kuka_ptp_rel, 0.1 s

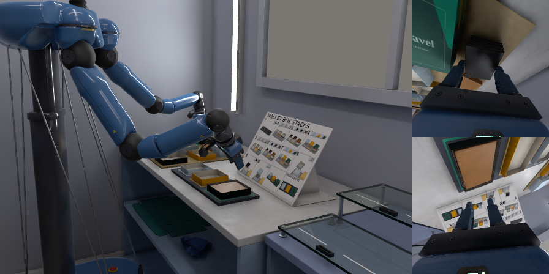R joints 21 28 89 41 -104 -34, 626 -278 139, 35 55 -76, -52 79 33, 33. L joints 43 42 58 18 -101 -94, 549 566 57, 19 -24 -95, 80 60 0, 68. Torso joints 637. Base. Camera 462 -1577 513, 4 98 -21, 100 -4 1

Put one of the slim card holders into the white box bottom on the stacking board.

L: PTP_REL {A1 0.03, A2 -0.04, A3 0.56, A4 0.03, A5 -0.51, A6 0.14}
L: GRIP(59.3)
